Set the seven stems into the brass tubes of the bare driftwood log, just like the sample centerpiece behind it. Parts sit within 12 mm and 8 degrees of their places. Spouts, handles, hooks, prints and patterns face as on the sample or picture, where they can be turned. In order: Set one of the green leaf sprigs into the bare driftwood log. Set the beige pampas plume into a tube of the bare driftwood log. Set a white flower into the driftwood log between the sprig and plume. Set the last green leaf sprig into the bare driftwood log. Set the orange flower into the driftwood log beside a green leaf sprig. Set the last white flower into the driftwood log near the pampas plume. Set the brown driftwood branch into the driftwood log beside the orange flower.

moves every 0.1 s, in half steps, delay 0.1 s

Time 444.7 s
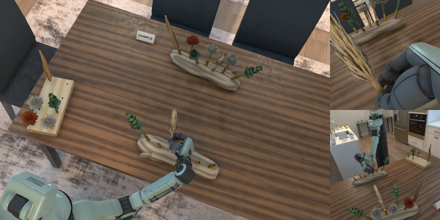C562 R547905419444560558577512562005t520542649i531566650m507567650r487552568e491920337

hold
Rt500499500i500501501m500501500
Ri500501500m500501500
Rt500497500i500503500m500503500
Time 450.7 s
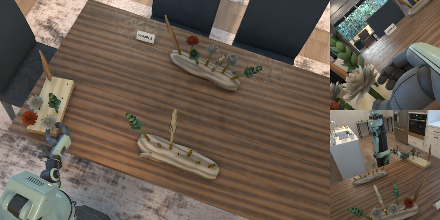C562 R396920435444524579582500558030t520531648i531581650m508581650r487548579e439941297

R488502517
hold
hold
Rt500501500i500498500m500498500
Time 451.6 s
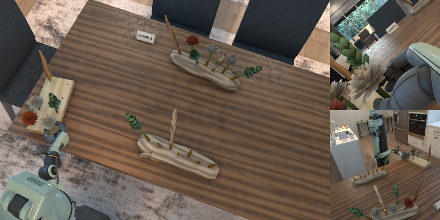C562 R394920438444524579581500558021t520535648i531575650m508575650r487548579e437941302

Rt500504500i500494500m500495500
Rt500506500i500494500m500495500
Rt500506500i500494500m500495500
Rt500505500i499494500m500494500
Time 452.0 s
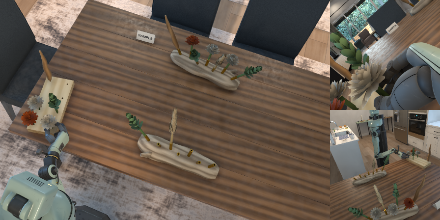C562 R394920438444524579581500558010t520539649i531567650m508569650r487548579e437941302

Rt500505498i499497498m499498498
Rt501510496i498495497m499496497r500500497
Rt501514495i498495497m499495496r500500496
hold
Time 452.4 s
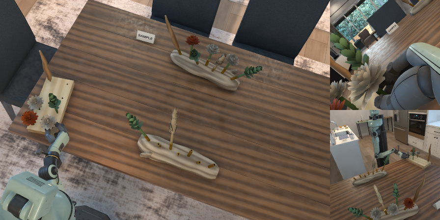C562 R394920438444524579581500558007t519540649i531565650m508568650r487548579e437941302

Ri499494498m500493497r500500497
Rr500500497
Rr500500497
Rr500501497
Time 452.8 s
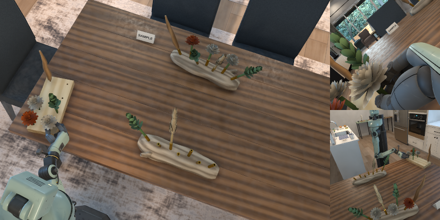C562 R394920438444524579581500558005t519542648i531565650m508568650r487548574e437941302

Rr500501497
hold
Rr500501497
R500498500
R500480500
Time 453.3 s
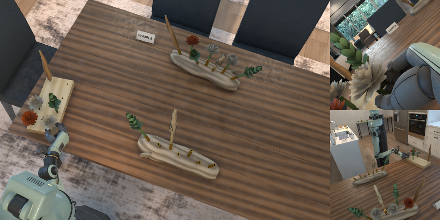C562 R394920438444524579581500558005t519542648i531565650m509568650r487550570e437941302

R500460500r500502499
R500450500
R502450499
R513456498501496502500
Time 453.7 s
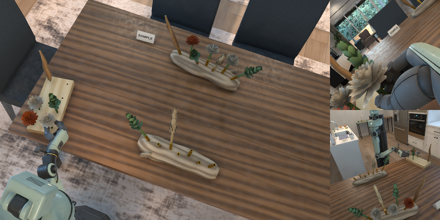C562 R394912438444524579581500558005t519541648i531565650m509568650r487552568e436942305

R528468498503494501500
R547482497504490500500
R562496495504488500500
R566500495506488499500
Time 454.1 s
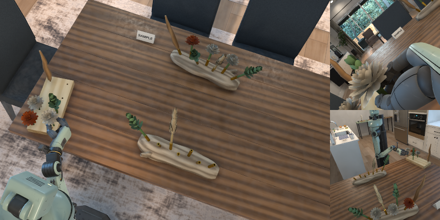C562 R400904438440523576578499562005t519541648i531565650m509568650r487552568e435942305

R564504494505490497500
R561504493504490498500
R561504493504492500500
R561504493504492500500
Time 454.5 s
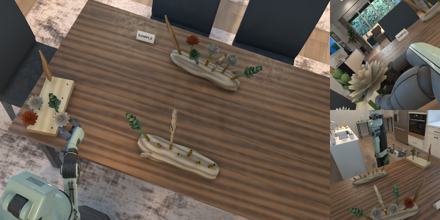C562 R414904436433521572573496569005t519541648i531565650m509568650r487552568e432941299

R565502493504492498500
R571498491505494496500
R574496489505494496500
R578490483504496494500
